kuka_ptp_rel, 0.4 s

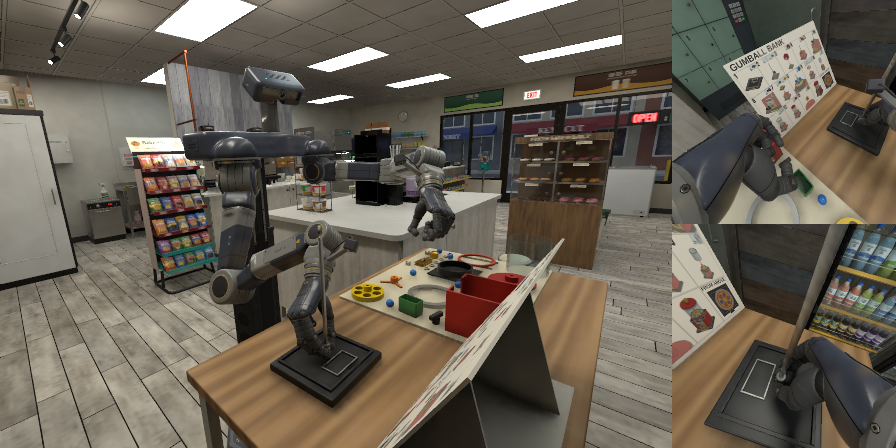R joints 57 27 -60 104 -19 -105 106, 470 -397 943, 41 -9 -91, -21 -98 0, 8, tips 16 35 124, 24 58 125, 6 58 125, -10 43 56, -22 42 51. L joints 3 89 -79 52 99 -60 13, 584 -134 1103, -29 -30 -91, -76 65 3, 13, tips 17 -27 106, 18 -67 107, 6 -44 74, -10 -40 66, -21 -39 60. Torso joints 632. Base. Camera 770 -852 1314, -49 84 -22, 87 49 -4

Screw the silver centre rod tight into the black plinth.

R: PTP_REL {A1 -2.23, A2 1.27, A3 0.57, A4 -1.39, A5 -0.27, A6 -2.90, A7 3.64}
R: GRIP(0.0)
R: SET_thumb({thumb_x -1.5, thumb_y -0.7, thumb_z 0.1})
L: PTP_REL {A1 0.19, A2 0.02, A3 -0.01, A4 0.32, A5 -0.03, A6 0.03, A7 0.15}
